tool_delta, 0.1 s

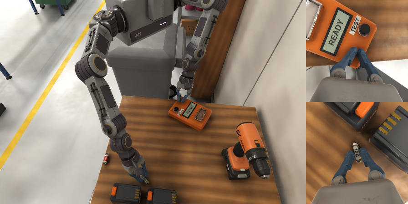R -47 767 261, 39 85 -36, -69 0 -72, 12. L 136 742 628, -19 86 -47, -93 0 37, 0. Base. Camera 791, 0 77 64, 100 1 0

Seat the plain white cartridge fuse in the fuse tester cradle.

R517491474500500500489 L498500504500500500500 B500500500
